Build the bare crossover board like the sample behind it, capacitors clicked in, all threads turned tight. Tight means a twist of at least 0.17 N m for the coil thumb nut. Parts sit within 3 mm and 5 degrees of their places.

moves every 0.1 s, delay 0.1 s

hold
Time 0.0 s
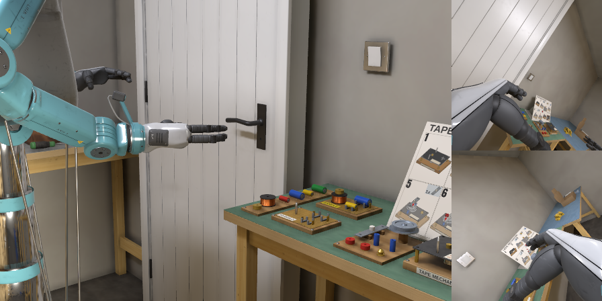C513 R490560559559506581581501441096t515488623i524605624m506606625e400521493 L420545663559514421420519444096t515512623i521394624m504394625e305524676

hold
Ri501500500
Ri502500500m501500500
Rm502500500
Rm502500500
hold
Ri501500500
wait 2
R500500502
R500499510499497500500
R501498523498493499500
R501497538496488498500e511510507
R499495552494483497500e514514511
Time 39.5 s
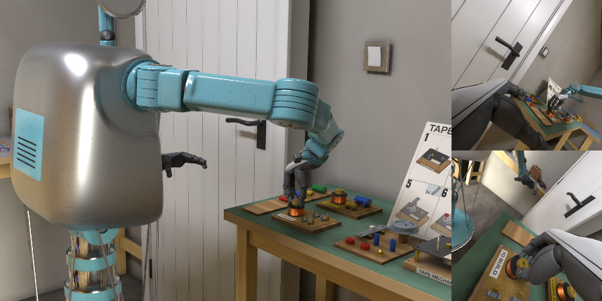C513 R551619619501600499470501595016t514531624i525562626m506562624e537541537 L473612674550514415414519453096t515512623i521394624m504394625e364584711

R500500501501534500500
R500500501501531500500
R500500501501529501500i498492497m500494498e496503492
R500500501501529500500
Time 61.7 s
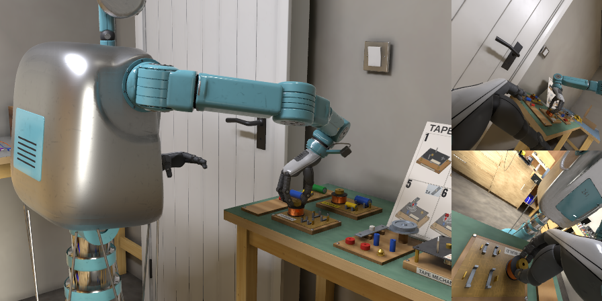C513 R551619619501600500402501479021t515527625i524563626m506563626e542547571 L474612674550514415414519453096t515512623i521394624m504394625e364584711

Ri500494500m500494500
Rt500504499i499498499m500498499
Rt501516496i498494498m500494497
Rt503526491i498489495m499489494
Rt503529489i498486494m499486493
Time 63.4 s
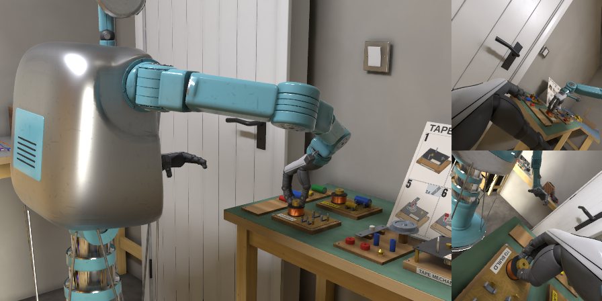C513 R551619619500600499452501588014t510530623i525559625m506561625e538544540 L473612674550514415414519453096t515512623i521394624m504394625e364584711

R501500501500529499500t511528489
R502500501501518500500
hold
hold
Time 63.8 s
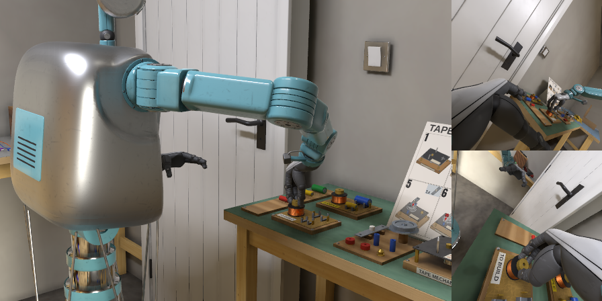C513 R551619619500600500478500598014t511530624i525559625m505560625e537542535 L473612674550514415414519453096t515512623i521394624m504394625e364584711

hold
Rt509529489i496485494m500487494
hold
hold
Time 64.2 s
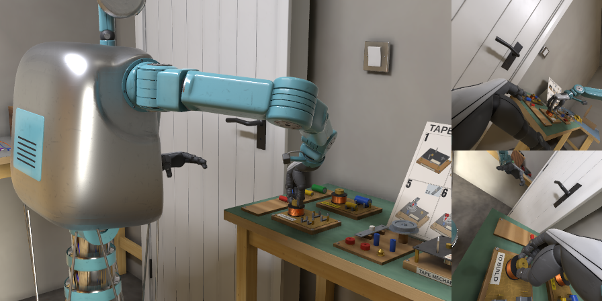C513 R551619619500600500478500598015t513530624i526559625m505560625e537542535 L473612674550514415414519453096t515512623i521394624m504394625e364584711

R500500500500499500500t505517495i497491497m500493497
R500500500500498500500t500502500i499499500m500499500
R500500500500496500500t500499500i500501500m500501500
R500500500500493500500t500499500i500501500m500501500
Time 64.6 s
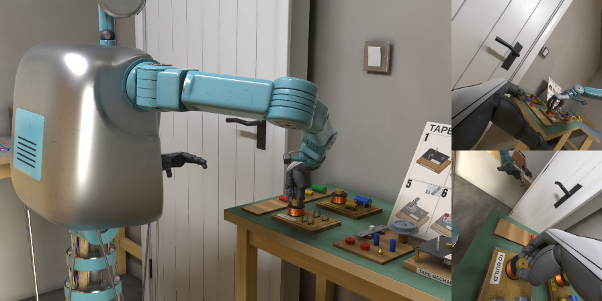C513 R551619619500600500476500597017t513528624i526560626m505561626e537543535 L473612674550514415414519453096t515512623i521394624m504394625e364584711

R500500500499488500500t500499499i500502499m500502499
R499500500499485500500t500498499i500502499m500502499
R500500500500489500500t501494500i500509500m500508500
Rt501495500i499508500m501507500
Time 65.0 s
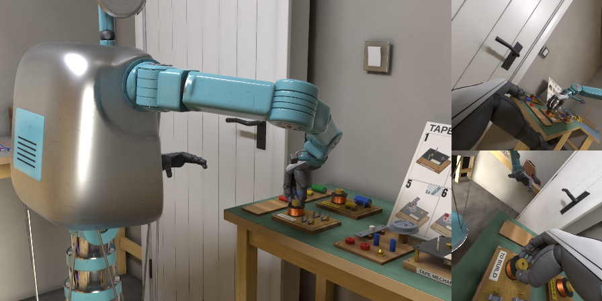C513 R551619619500600500459500591022t513526624i526563625m505563625e538544538 L474612674550514415414519453096t515512623i521394624m504394625e364584711

Rt501498500i498505500m501504500
Rt501501500
hold
Rt501505500i500495500m500496500
hold
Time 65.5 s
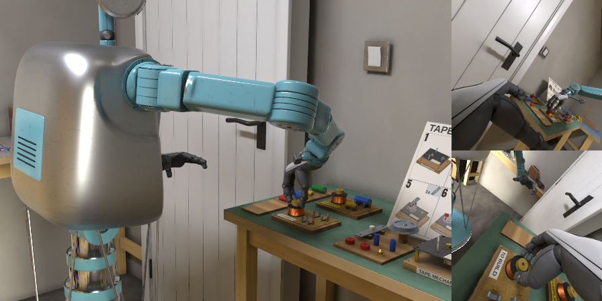C513 R551619619500600500458500591031t514524624i524570625m506569625e538544538 L473612674550514415414519453096t515512623i521394624m504394625e364584711

Ri500495500m500496500
Rt500503500i500495500m500495500
Ri500495500
Rt500498500i500495500m500495500
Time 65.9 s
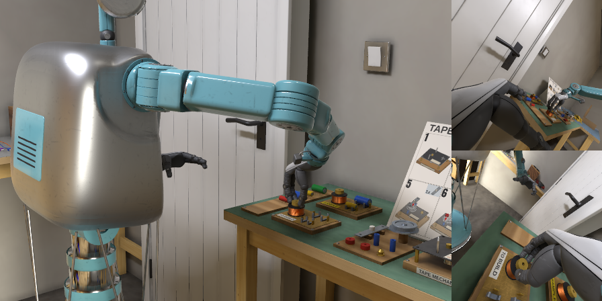C513 R551619619500600500458500591020t515528624i524563625m506563625e538544538 L474612674550514415414519453096t515512623i521394624m504394625e364584711

Rt500499500i499499500m500499500
Rt501511497i499495498m500496498
Rt502523493i498490496m499491495
Rt503529490i498486495m499487494
R500500500500503500500t503527490e500496499
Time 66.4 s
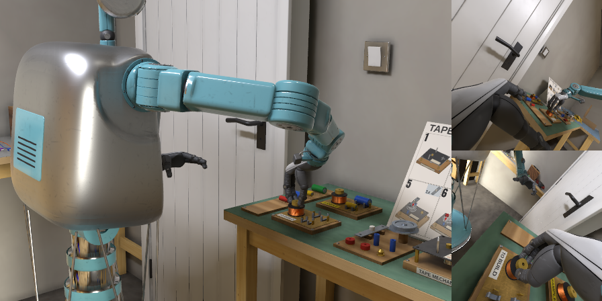C513 R551619619500600500458500591016t515530623i524561625m506561625e538544538 L474612674550514415414519453096t515512623i521394624m504394625e364584711

R500500500500509500500t503527490i497485494m500487494e499494496
R500500500500510500500
R500500500500507500500
R500500500500507500500
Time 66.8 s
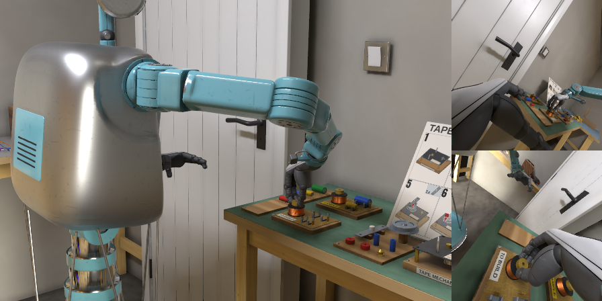C513 R551619619500600500467500595016t514530624i524560625m507561625e537542537 L473612674550514415414519453096t515512623i521394624m504394625e364584711

R500500500500510500500
R500500500500510500500
hold
hold
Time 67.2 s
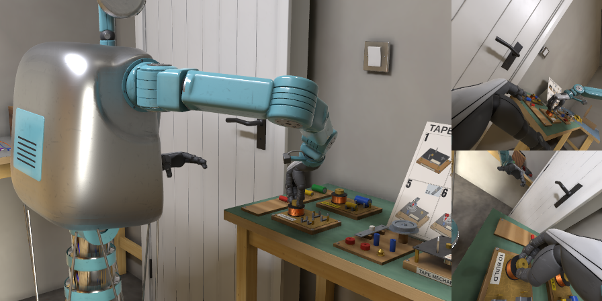C513 R551619619500600500479500598016t514530624i524560625m507561625e537541535 L473612674550514415414519453096t515512623i521394624m504394625e364584711

hold
R500500500500508500500t505528489i497486495
R500500500500515500500
R500500500500517500500
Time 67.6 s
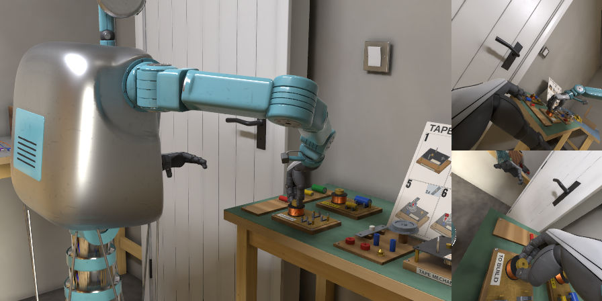C513 R551619619500600499487501599016t514530624i524560625m507561625e536541534 L474612674550514415414519453096t515512623i521394624m504394625e364584711

R500500500500517500500
R500500500500518500500
R501500500500518500500t508527490
R501500500500518500500
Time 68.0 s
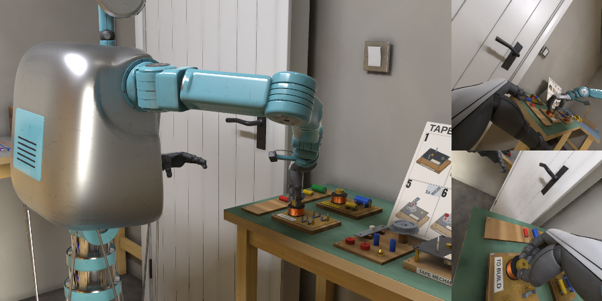C513 R551619619500600499512501599015t511530623i524559625m507562625e535539532 L473612674550514415414519453096t515512623i521394624m504394625e364584711

R501500500500519500500t510528489m498485493e499500498
R501500500500519500500
R501500500501518500500t511528489
R501500500501518499500
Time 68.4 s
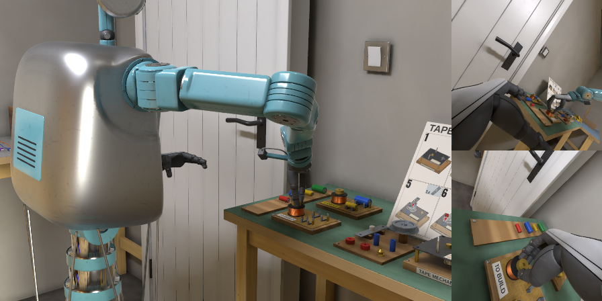C513 R551619619500600500540500592014t510530623i525560625m505560624e535540531 L473612674550514415414519453096t515512623i521394624m504394625e364584711

R500500500500519500500t513528489m500488494
R499499501500519500500
R499499501500517500500
R499499501500511500500t514527489i496484494m500489495
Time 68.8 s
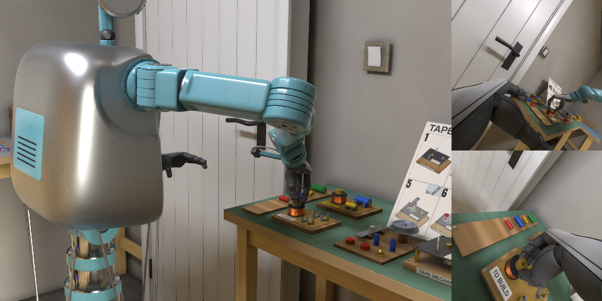C513 R552619619501600500560500580014t509531623i525560625m506559624e535543532 L474612674550514415414519453096t515512623i521394624m504394625e364584711

hold
Rt516527489
hold
hold
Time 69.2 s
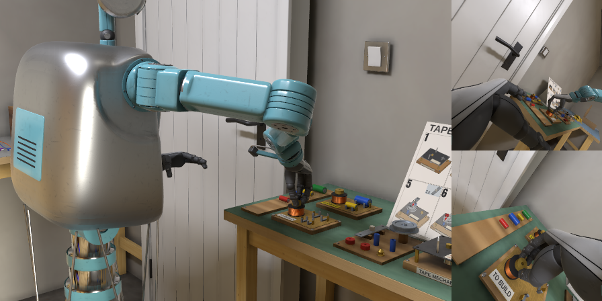C513 R552619618501600499565500576014t510531623i524561626m506558624e535543532 L474612674550514415414519453096t515512623i521394624m504394625e364584711

Rt508514496i498491497m500497499
Rt498500500i501499500m500503501
Rt498499500i501500500m500504501
R496499503t499499500i500501500m500504501
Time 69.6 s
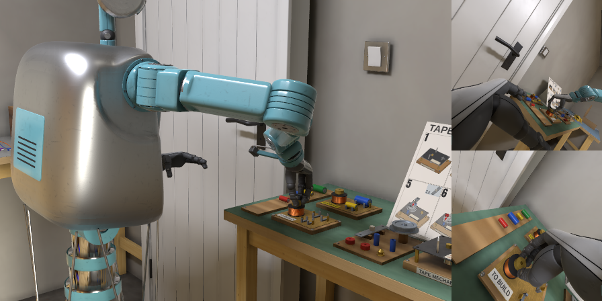C513 R552619619501600499565500576016t509529624i525562626m506558624e535543532 L474612674550514415414519453096t515512623i521394624m504394625e364584711

R497492502t500499499i500502499m500504500
R498484502t501498499i500503499m500503500
R500479505t503492500i500509500m500510500
R501480509t504487501i499513500m500515501
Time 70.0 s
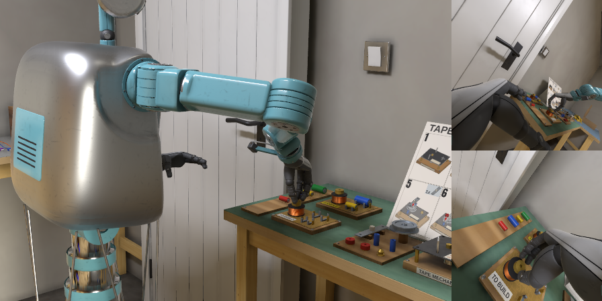C513 R552613620501600500565500576025t510526623i525567625m506564624e535541532 L473612674550514415414519453096t515512623i521394624m504394625e364584711

R501485513t504484501i499516500m500518501e505492509
R501490513t503488501i500513500m500514501e506493512
R501495508
Ri500503500
